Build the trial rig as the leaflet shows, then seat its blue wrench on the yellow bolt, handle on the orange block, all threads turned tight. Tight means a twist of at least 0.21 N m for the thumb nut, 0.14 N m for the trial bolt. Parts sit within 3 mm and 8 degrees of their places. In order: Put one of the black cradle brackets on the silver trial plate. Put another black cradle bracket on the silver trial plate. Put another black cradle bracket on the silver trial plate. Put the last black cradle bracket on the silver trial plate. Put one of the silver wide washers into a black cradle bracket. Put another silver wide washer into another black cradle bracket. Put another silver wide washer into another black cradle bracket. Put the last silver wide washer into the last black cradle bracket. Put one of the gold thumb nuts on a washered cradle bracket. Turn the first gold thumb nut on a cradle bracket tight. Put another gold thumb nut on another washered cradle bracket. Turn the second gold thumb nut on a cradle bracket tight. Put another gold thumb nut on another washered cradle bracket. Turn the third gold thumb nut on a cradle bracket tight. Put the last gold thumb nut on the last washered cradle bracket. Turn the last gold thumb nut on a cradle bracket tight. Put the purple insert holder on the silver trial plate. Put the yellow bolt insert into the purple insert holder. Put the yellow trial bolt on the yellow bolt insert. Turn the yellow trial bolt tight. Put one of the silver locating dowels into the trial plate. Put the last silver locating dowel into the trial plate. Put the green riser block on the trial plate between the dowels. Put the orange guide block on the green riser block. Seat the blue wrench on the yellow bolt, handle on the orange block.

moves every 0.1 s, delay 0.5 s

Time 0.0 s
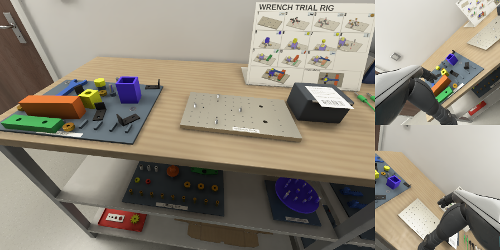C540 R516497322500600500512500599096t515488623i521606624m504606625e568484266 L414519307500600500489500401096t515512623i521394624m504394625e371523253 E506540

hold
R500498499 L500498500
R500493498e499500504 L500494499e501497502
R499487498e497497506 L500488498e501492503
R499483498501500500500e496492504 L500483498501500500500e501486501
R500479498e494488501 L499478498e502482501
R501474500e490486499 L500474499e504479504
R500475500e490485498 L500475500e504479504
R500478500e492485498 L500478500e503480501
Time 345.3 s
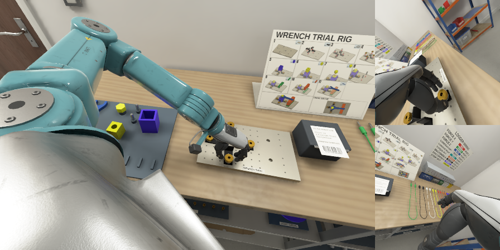C550 R638544255500600501577500564096t515488623i521606624m504606625e603501167 L533618317504600500401504490032t515477624i524430625m506429625e446548350 E550550

L500506499501457500500e550523488
L499507499501468501500
L499507500500482502500
Lm500498501
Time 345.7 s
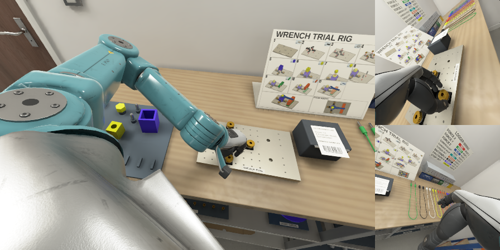C550 R638544255500600501577500564096t515488623i521606624m504606625e603501167 L534617318504600502430504429032t515477624i524430625m506429625e462558350 E550550

hold
Lm500496501
L499503502t500497500i500502500m500500501
L499504502499502501500t500495500i500504500m500503501
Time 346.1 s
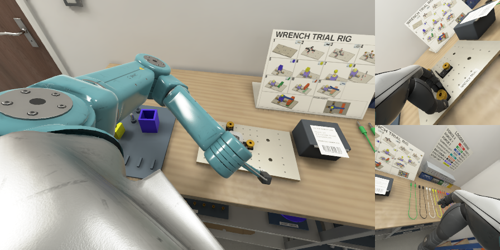C550 R638544255500600501577500564096t515488623i521606624m504606625e603501168 L534619317503600505471506404031t515477624i524430625m506432624e477566345 E550550

L498504502499503501500m500503501
L499503502499504501500t500496500i500504500m500497500
L500503501500504501500t499501500i500504500m500496500
L500502501500504501500i500504500
L500502501499506501500t500495499i499501500m500501501
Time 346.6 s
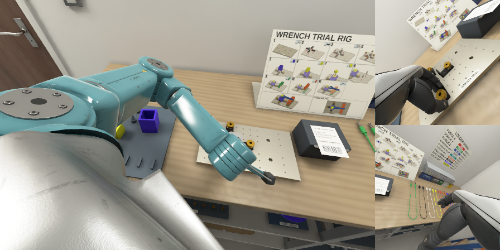C550 R638544255500600501577500564096t515488623i521606624m504606625e603501168 L534619318503600505472506404028t515475624i524431625m507434625e477566345 E550550

L500502501499512501500t501484496i499505498m500506499
L500502501500521501500t502475492i498510497m500509497
L500502501500537501500t502474491i498512496m500510495e464476511
L500502502500550501500m500511495
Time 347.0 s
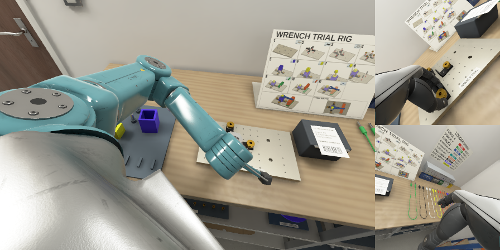C550 R638543255500600501577500564096t515488623i521606624m504606625e603501168 L534619318503600505468506406023t516474625i524435625m506435624e476565346 E550550

L500502501499554501500
L500501501499553501500m499510496
L500502500499550501500e469474500
L500502499499545500500
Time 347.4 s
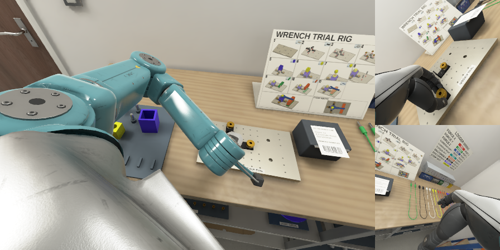C550 R638543255500600501577500564096t515488623i521606624m504606625e603501167 L534620318504600505447506416020t515472624i524436625m506437624e467560349 E550550

L499502499499538500500e498476502
L499502499499533500500
L499501500499528500500e510484502
L499501500499523500500e508494501
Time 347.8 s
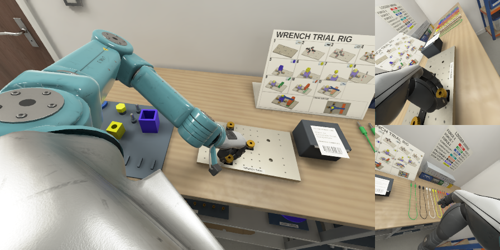C550 R638544255500600501577500564096t515488623i521606624m504606625e603501167 L534620318504600501403504475019t515471624i523436625m506438624e449548350 E550550

L499501500499519500500
L499501499500518500500e506501501
L499502499500520500500
L499502500500524500500
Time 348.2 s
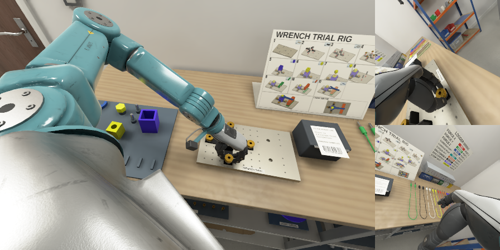C550 R638544255500600501577500564096t515488623i521606624m504606625e603501167 L534620318504600499404504528019t515471624i523435625m505438624e450539351 E550550

L499502500500532501500
L499501499499541501500
L499501499499550500500
L499501499499556500500e548508498
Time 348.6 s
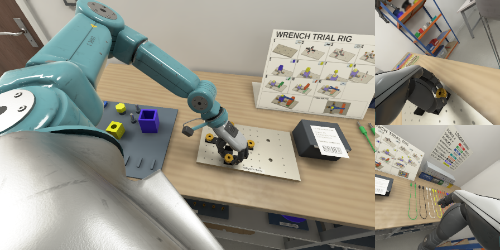C550 R638544255500600501577500564096t515488623i521606624m504606625e603501167 L534620318504600498416505554019t515470624i523435625m505438624e452540351 E550550

L499501499499558500500
L499501499500559501500e558503489
L499501499500560501500
L499501499500560500500e551498483
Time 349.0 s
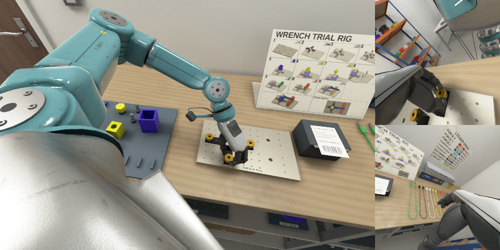C550 R638544255500600501577500564096t515488623i521606624m504606625e603501167 L534620318502600496453504588019t514470624i523435625m505437624e462545352 E550550

L498501499500559500500e546492482
L498501500500559501500
L498501500500559501500e532491483
L498501500500557500500
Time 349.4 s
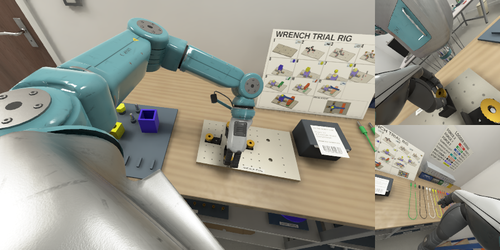C550 R638544255500600501577500564096t515488623i521606624m504606625e603501167 L534620318498600496535505594019t514470624i523436625m505437624e485547348 E550550

L499501501500547500500
L499501501500535501500e511492493
L499501501501519501500
hold
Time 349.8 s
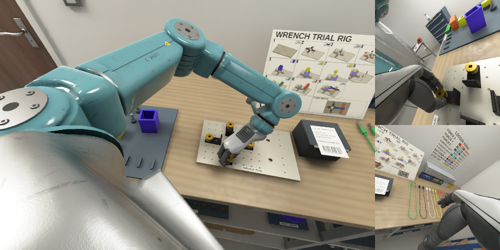C550 R638544255500600501577500564096t515488623i521606624m504606625e603501168 L534620318495600498594505534019t514471624i523436625m505438624e501544341 E550550

L499501501500501500500
hold
hold
L499501502499501500500t502481494i499509497m500508497
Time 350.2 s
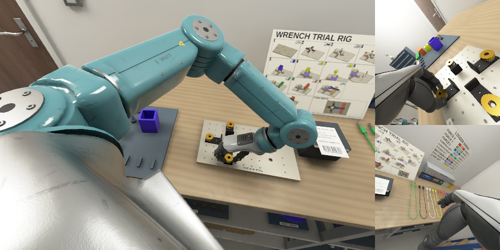C550 R638544255500600501577500564096t515488623i521606624m504606625e603501168 L534620318495600502596505474019t515471624i523436625m505438624e507541338 E550550

L499501502499503500500t501494498i500503499m500503499
L499501501500503500500t500501500i500499500m500499500
L500501501500500501500t500501500i500498500
L500498501500490501500t500501500i500498500m500498500
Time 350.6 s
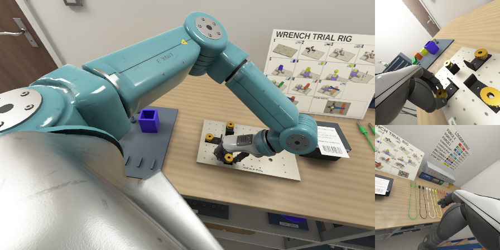C550 R638543255500600501577500564096t515488623i521606624m504606625e603501167 L534620317495600502596505472019t515471624i523436625m505438624e507541338 E550550

L500496501500478500500t500501500i500497500m500497500
L500495501500463500500t500502500i500497500m500496500
L500495501499451500500t500502500i500498500e483504511
L500496501500446500500e478503513
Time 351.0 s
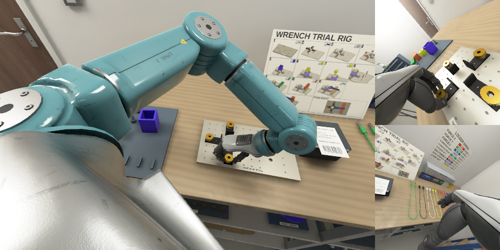C550 R638543255500600501577500564096t515488623i521606624m504606625e603501167 L534620318496600502595505469022t515474624i523435625m505438624e507541338 E550550

L500498501500445500500e472504515
L499500500500445500500i500499500m500498500
L499500500500446499500t501500500m501498501e460503517
L500500500500446499500m501498501
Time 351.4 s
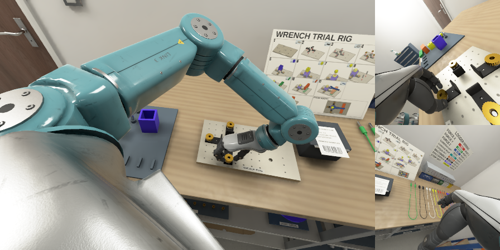C550 R638543255500600501577500564096t515488623i521606624m504606625e603501167 L533618318495600500599505509028t514476624i523432625m505434624e502542340 E550550

L500500501500445500500i500499501e451498514
L499500500499445500500m500499500
L499500500500446499500e447495507
L499500500500448499500
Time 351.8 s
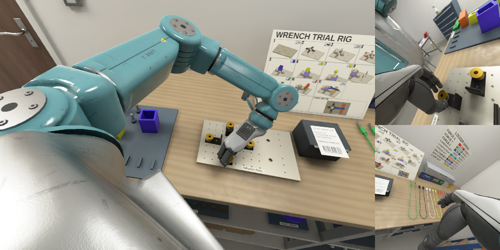C550 R638544255500600501577500564096t515488623i521606624m504606625e603501167 L534618318496600497562505578030t514477624i523431625m505432624e488544347 E550550

L499500499500451499500e460490500
L500500499500458499500
L500499499500466499500
L500500499500473499500e484498498
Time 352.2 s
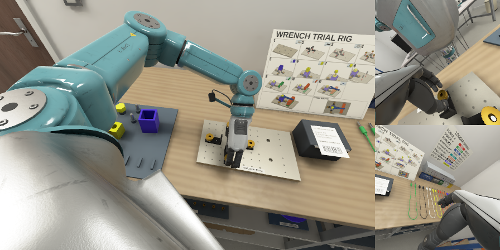C550 R638544255500600501577500564096t515488623i521606624m504606625e603501167 L534618318499600495486505599032t515477624i523430626m506430625e467543352 E550550

L500500499500478499500e485505498
L499500499500482500500
L499500500500483500500
L500500500500481500500
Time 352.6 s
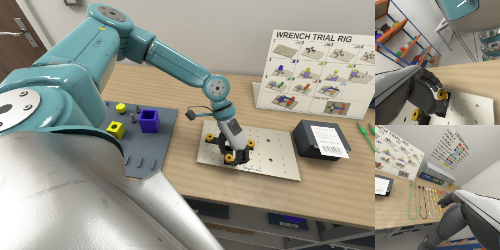C550 R638544255500600501577500564096t515488623i521606624m504606625e603501167 L534618318503600497427504569032t515477624i523430626m506430625e454539352 E550550

L500500500500478500500
L500500500500474500500
L500500501500469500500
L501500500500464500500
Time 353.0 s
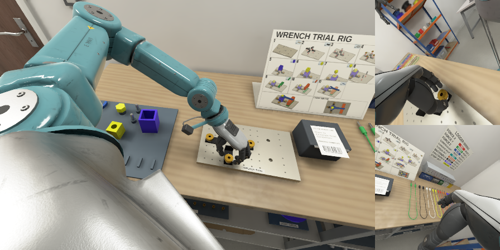C550 R638544255500600501577500564096t515488623i521606624m504606625e603501167 L533618318504600498410505543032t515477624i523430626m506430625e449540351 E550550

L501499500500459499500
L501499500500455499500e529521501
L501500500501452499500
L501502499501449500500e555527496
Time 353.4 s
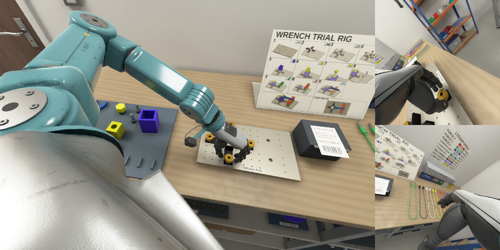C550 R638544255500600501577500564096t515488623i521606624m504606625e603501167 L533618318504600499401504510032t515477624i523430626m506430625e445546350 E550550

L501505499500448500500e559527491
L500506499501457501500e549524488
L498508500501468502500m500499501e534520488
L498508501500482502500
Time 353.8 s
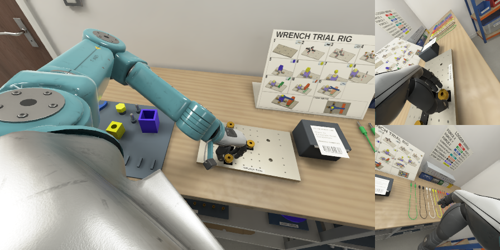C550 R638543255500600501577500564096t515488623i521606624m504606625e603501167 L534617318504600501413505451032t515477624i523430626m506430625e456555350 E550550

Lm500496502
hold
Lm500493502
Lt500498500i500504499m500497501
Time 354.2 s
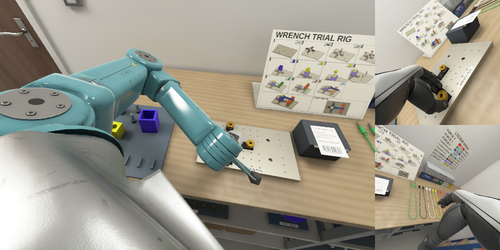C550 R638544255500600501577500564096t515488623i521606624m504606625e603501168 L534618318504600505462506408031t515477624i523430626m507431624e476565346 E550550

L498505502499502501500t500495500i500506500m500498501
L498505503499503501500
L499505502499504502500t500496500i500505500
L499505502498504502500i500502499m499500500
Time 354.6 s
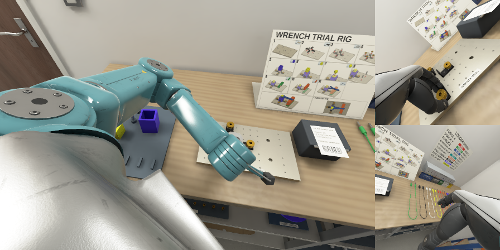C550 R638544255500600501577500564096t515488623i521606624m504606625e603501168 L534619318503600506472506404030t515477624i523430626m507433625e478567345 E550550

L499505502498504501500t501487497i499507498m499504499
L499504502499505501500t502478492i499511496m499508497
L499504501499512502500t502475491i498512496m500508497
L500504502499521501500t502474491i498513496m500509497
L500504502499536501500t502475492
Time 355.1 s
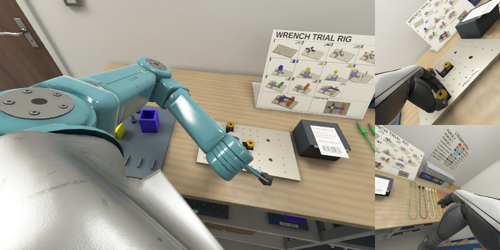C550 R638544255500600501577500564096t515488623i521606624m504606625e603501168 L534619318503600506468507405023t515473624i524435626m507435624e476566346 E550550

L500503502499549501500i498513496e449469511
L499504502500555501500t501475491
L499504501500554501500
L499504501499549501500
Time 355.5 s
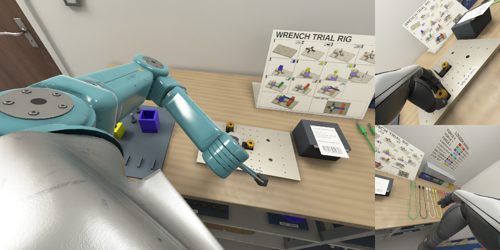C550 R638544255500600501577500564096t515488623i521606624m504606625e603501168 L534620318503600505456506410019t516471624i524436625m506437624e471564347 E550550

L499504501499544501500t500476492m500508497e485475501
L499504501499539500500
L499504500499533500500
L499503501499527500500e510485502
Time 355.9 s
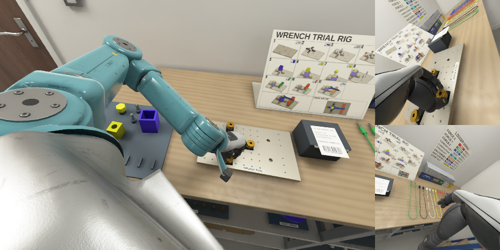C550 R638544255500600501577500564096t515488623i521606624m504606625e603501167 L534620318505600503409506458019t517471624i524436625m506438624e451552350 E550550

L499503501500523501500e509492502
L499503501500520501500e509499501
L499503501499518500500
L499503501499520500500
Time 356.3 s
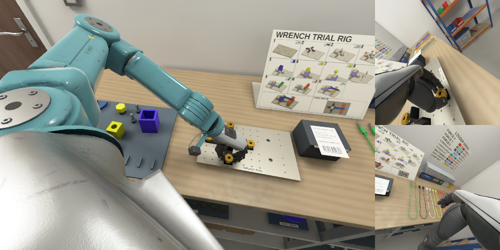C550 R638544255500600501577500564096t515488623i521606624m504606625e603501167 L534620318505600499402505518019t516471624i524436625m506437624e448541351 E550550

L499504501500524500500
L499504501500532501500
L499503501500540500500
L500503500499549500500
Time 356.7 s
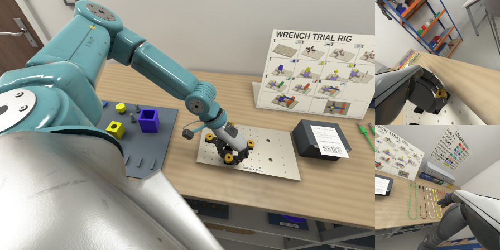C550 R638544255500600501577500564096t515488623i521606624m504606625e603501167 L534620318504600498412505548019t515471624i524436625m506437624e451539351 E550550

L500503500499556500500e550510498
L500503500500559500500
L500503500500559500500e556504490
L499503499500559500500
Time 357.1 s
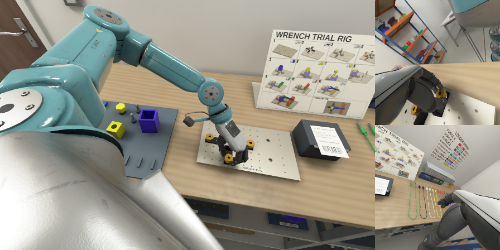C550 R638544255500600501577500564096t515488623i521606624m504606625e603501168 L534620318502600496438504579019t515470624i524436625m506436624e458544352 E550550

L499503499500560500500e551499483
L500503499500560501500e549493480
L499503499500559501500
L499503500500559500500e532491483
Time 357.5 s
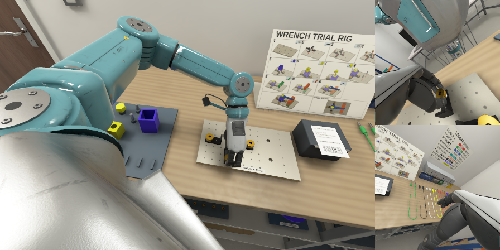C550 R638544255500600501577500564096t515488623i521606624m504606625e603501167 L534620318499600495514505599019t514471624i524436625m506436624e479547350 E550550

L499503500500557500500
L499503500500547500500
L499503500500535501500
L499503500500519501500e506495496
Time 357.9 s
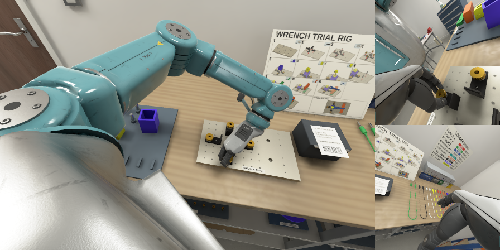C550 R638544255500600501577500564096t515488623i521606624m504606625e603501167 L534620318496600498584505553019t514471624i524437625m506437624e498545342 E550550

hold
L499503500499501500500
hold
Lt501482494i499509497m500506498
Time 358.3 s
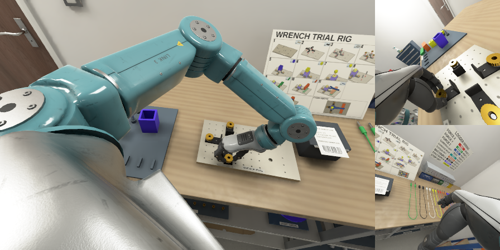C550 R638544255500600501577500564096t515488623i521606624m504606625e603501168 L534620318496600501598505483019t515471624i524437625m506437624e505542338 E550550

L499503501499502501500t500494498i500503499m500502499
L499503501499503501500t500501500i500499500m500499500
L499503500500503500500t500501500
L499502500500500500500t500501500i499498500m500498500
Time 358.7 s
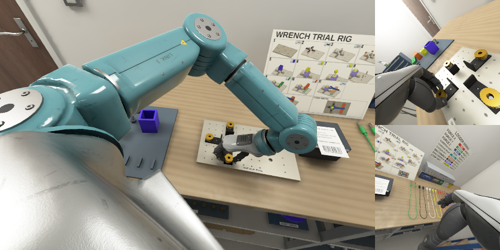C550 R638544255500600501577500564096t515488623i521606624m504606625e603501167 L534620318496600502596505472019t515471624i524437625m506437624e506541338 E550550

L500499500499490500500t500501500i500497500m500497500
L500496501499477500500t500503500i500496500m500496500
L500495501500462500500m500498500e489502507
L500494501500450500500t500503500m500499500e485503510
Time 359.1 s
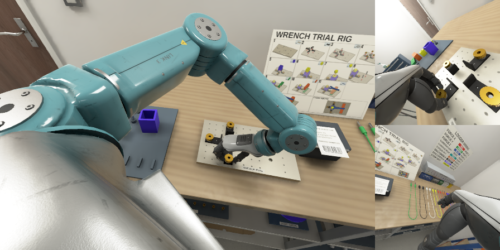C550 R638544255500600501577500564096t515488623i521606624m504606625e603501167 L534620318495600502595505469023t515474624i524436625m506436624e506541338 E550550

L500496501500445500500t500501500i500499500m500499501e477505514
L500499500500445500500i500499500m500498501e470506516
L500500500500445500500t500499500i500499500m500498501
L500500501500444500500i500499500e458502517
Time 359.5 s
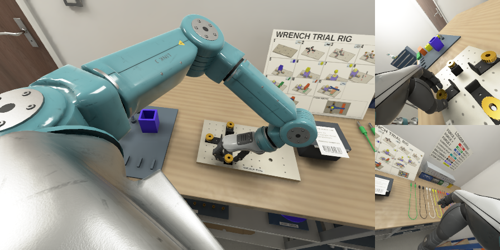C550 R638544255500600501577500564096t515488623i521606624m504606625e603501167 L533619318495600501600505500029t515477624i524432625m506433624e504542339 E550550

L499500501499444499500m500499500
L499500500500444499500e448498514
L499500500500444500500m500499500
L499500500500445500500e448494506
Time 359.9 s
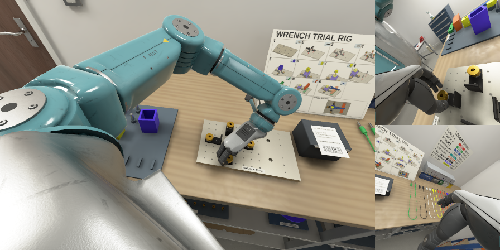C550 R638543255500600501577500564096t515488623i521606624m504606625e603501167 L534618318496600497568505573032t515478624i524431625m506431625e492544346 E550550

L499500500500448499500
L500500500500452498500e460489500
L500500499500459499500
L500500499500467499500
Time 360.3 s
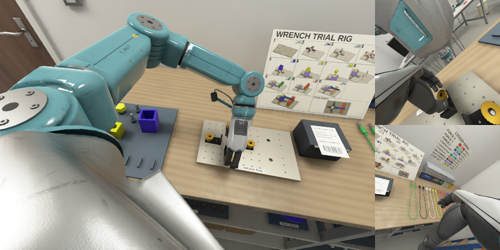C550 R638543255500600501577500564096t515488623i521606624m504606625e603501167 L534618318499600496492504600032t515477624i524430625m506430625e471544351 E550550

L500499498500474499500e484498498
L499500499500479500500e485506498
L499500500499481500500
L500500500500482500500
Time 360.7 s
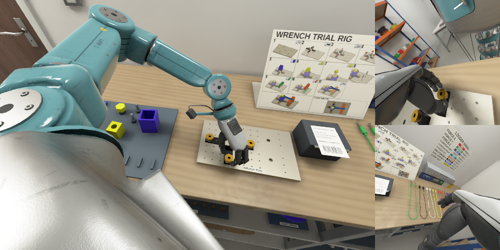C550 R638543255500600501577500564096t515488623i521606624m504606625e603501167 L534618318503600497429504571032t515477624i524430625m506430625e455539352 E550550

L500500499500479500500
L500500499500476500500
L500500500500471500500
L500501501501467500500
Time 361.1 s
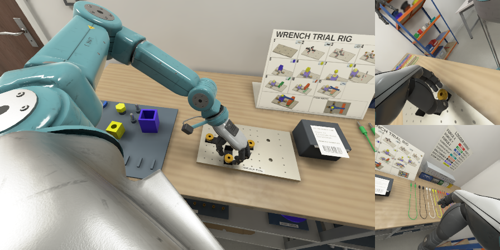C550 R638543255500600501577500564096t515488623i521606624m504606625e603501167 L533618318504600498410505543032t515477624i524430625m506430625e449540351 E550550

L501502501501461499500
L502503500500457499500
L501505500500462499500
L501505500501472499500e525516500
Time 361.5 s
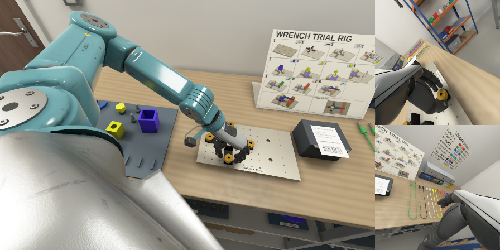C550 R638543255500600501577500564096t515488623i521606624m504606625e603501167 L533618318504600499401504510032t515477624i524430625m506430625e446545350 E550550

L500503500501485499500
L500501499500495500500
hold
hold
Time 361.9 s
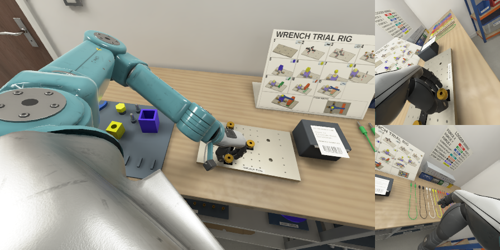C550 R638544255500600501577500564096t515488623i521606624m504606625e603501167 L533620318504600501411504455032t515477624i524430625m506430625e452555350 E550550

L500500500500501500500t500497500i500502500m500502500
L500500500500503500500t500492500i500508500m500508500
L500500500500504500500t500494500i500506500m500506500
L500500500500504500500t501490498i499504499m500504499
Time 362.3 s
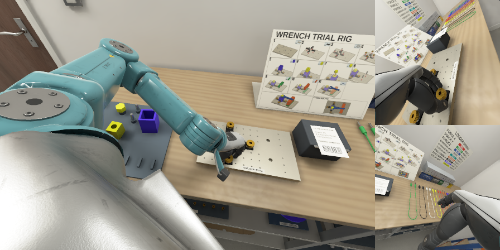C550 R638544255500600501577500564096t515488623i521606624m504606625e603501167 L534620318505600502418505444032t515477624i524430625m506429625e456557350 E550550

L500500500500503500500t502478492i498509496m500507496
L500500500500504500500t504465484i498516494m499513493
L501499501500509500500t504465484i498517494m499514494
L501499501500516500500t504465484i497519494m499515494
L501500501500528500500
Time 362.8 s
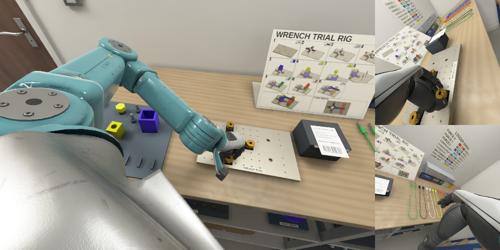C550 R638544255500600501577500564096t515488623i521606624m504606625e603501167 L534620318505600502415505447023t515473625i524435626m506435625e455556350 E550550

L501500501500538500500i497519493
L501500501500539500500e490478501
L501500500500536500500
L501500500500531500500
